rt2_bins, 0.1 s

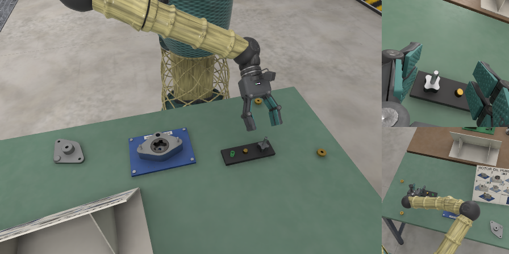R 743 124 119, 82 11 -56, 14 -99 0, 70. Camera 1170 -133 664, -63 5 -78, 11 99 -2

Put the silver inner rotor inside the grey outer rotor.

0 128 130 126 128 128 128 96
